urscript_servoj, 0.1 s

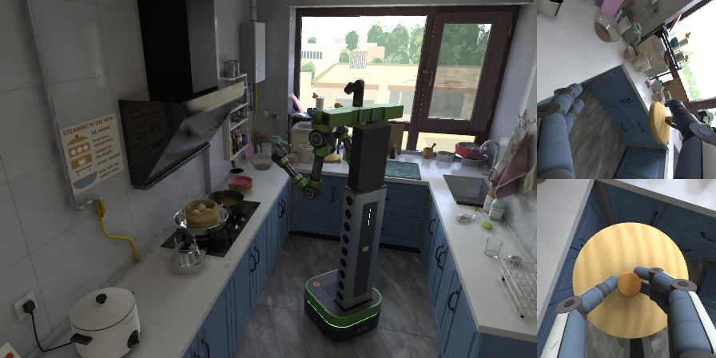R joints 4 16 128 35 -106 117, 560 -200 538, 39 -13 -91, -31 -95 0, 20, tips 0 -18 144, 12 18 146, -12 20 146. L joints 24 0 128 91 -79 93, 543 199 599, 74 -52 -43, -7 -69 72, 120, tips 0 69 146, 12 -68 147, -12 -68 147. Torso joints 716. Base. Camera -1670 1499 1437, 82 -43 -38, -46 -89 0
servoj([0.0620, 0.2730, 2.2312, 0.6036, -1.8539, 2.0422]) # right
rq_move(214) # right
set_thumb([0.000, -0.018, 0.144]) # right
set_index([0.012, 0.018, 0.146]) # right
set_middle([-0.012, 0.020, 0.146]) # right
servoj([0.4236, 0.0061, 2.2290, 1.5929, -1.3856, 1.6308]) # left
rq_move(12) # left
set_thumb([0.000, 0.069, 0.146]) # left
set_index([0.012, -0.068, 0.147]) # left
set_middle([-0.012, -0.068, 0.147]) # left
set_torso([0.716])
set_base([0.000, 0.000, 0.0000])

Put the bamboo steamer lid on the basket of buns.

servoj([0.0715, 0.2767, 2.2192, 0.6118, -1.8509, 2.0363]) # right
rq_move(244) # right
set_thumb([0.000, -0.001, 0.137]) # right
set_index([0.012, 0.004, 0.140]) # right
set_middle([-0.012, 0.002, 0.139]) # right
servoj([0.4110, 0.0092, 2.2258, 1.5812, -1.3783, 1.6300]) # left
rq_move(13) # left
set_base([-0.013, 0.011, 0.0245])
